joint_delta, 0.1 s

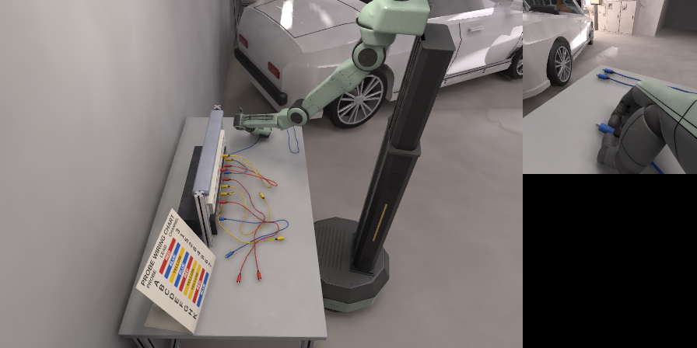R joints 10 32 41 -44 -92 162, 577 -276 818, 22 -48 -85, -91 -41 0, 3, tips 23 39 128, 25 69 130, 8 52 89, -14 48 79. Torso joints 750. Base. Camera 145 1252 1977, 20 -70 -68, -97 -26 -1

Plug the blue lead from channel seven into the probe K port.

R500499502499500500497t502516492i503486491m500500497r500500497
